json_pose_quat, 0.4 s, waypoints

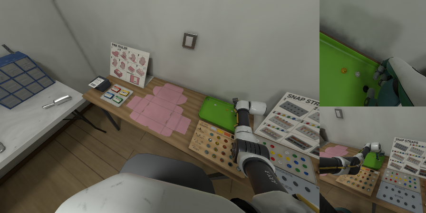R 605 -468 829, 0 0 -100, 88 -48 0, 11, tips 18 29 106, 17 66 108, 6 43 74, -10 40 66, -21 39 60. Base. Camera 70 10 1498, 58 13 -80, 20 -98 -1
{"arm": {"position": [0.605, -0.468, 0.829], "rotation": [0.001, -0.859, -0.512, 0.000], "gripper": 0.011, "thumb": [0.018, 0.029, 0.106], "index": [0.017, 0.066, 0.108], "middle": [0.006, 0.043, 0.074], "ring": [-0.010, 0.040, 0.066], "little": [-0.021, 0.039, 0.060]}, "base": [0.000, 0.000, 0.000]}

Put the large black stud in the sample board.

{"arm": {"position": [0.600, -0.468, 0.799], "index": [0.017, 0.065, 0.108], "ring": [-0.010, 0.040, 0.065]}}
